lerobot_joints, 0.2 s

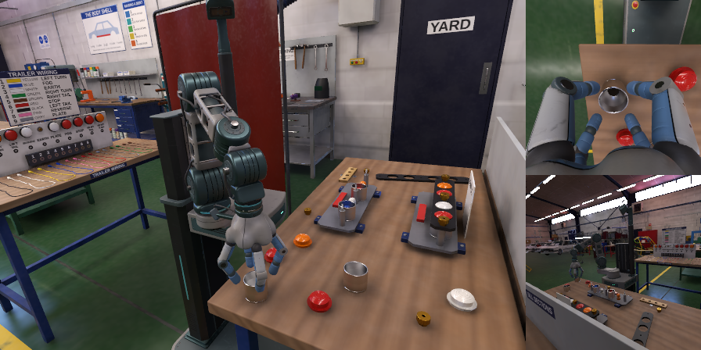R joints 85 -52 -2 127 0 55 -78, 311 -319 67, 0 0 -100, 71 71 0, 68, tips 0 -43 157, 43 0 158, 0 43 158, -43 0 158. Torso joints 539. Base. Camera 642 -802 524, -48 80 -35, 87 49 -7
{"j1.pos": 85.2, "j2.pos": -52.4, "j3.pos": -1.6, "j4.pos": 126.8, "j5.pos": 0.1, "j6.pos": 55.0, "j7.pos": -77.9, "grip.pos": 42, "thumb_x.pos": 0.0, "thumb_y.pos": -43.4, "thumb_z.pos": 157.4, "index_x.pos": 43.3, "index_y.pos": 0.0, "index_z.pos": 157.6, "middle_x.pos": 0.0, "middle_y.pos": 43.2, "middle_z.pos": 157.6, "ring_x.pos": -43.2, "ring_y.pos": 0.0, "ring_z.pos": 157.6, "t1.pos": 539.3, "forward.pos": 0.0, "left.pos": 0.0, "turn_left.pos": 0.0}

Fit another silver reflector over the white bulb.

{"j1.pos": 85.2, "j2.pos": -52.3, "j3.pos": 0.0, "j4.pos": 128.4, "j5.pos": 0.1, "j6.pos": 51.6, "j7.pos": -78.0, "grip.pos": 42, "thumb_x.pos": 0.0, "thumb_y.pos": -43.1, "thumb_z.pos": 157.6, "index_x.pos": 42.6, "index_y.pos": 0.0, "index_z.pos": 157.9, "middle_x.pos": 0.0, "middle_y.pos": 42.6, "middle_z.pos": 157.7, "ring_x.pos": -43.5, "ring_y.pos": 0.0, "ring_z.pos": 157.9, "t1.pos": 539.3, "forward.pos": 0.0, "left.pos": 0.0, "turn_left.pos": 0.0}
